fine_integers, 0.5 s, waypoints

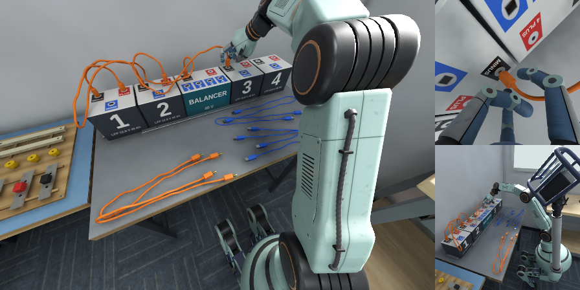R 675 -138 156, 58 24 -78, 73 27 63, 38, tips 0 28 102, 23 13 147, -23 13 147. Base. Camera 87 180 448, 54 -24 -81, -41 -91 0
67517,-13767,15616,15066,21931,7875,3796,0,2821,10222,2329,1297,14666,-2253,1312,14672,0,0,0

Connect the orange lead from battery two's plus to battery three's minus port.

67690,-13652,17771,17778,21921,4838,3796,0,2799,10152,2335,1311,14661,-2267,1312,14667,-1,-9,-2
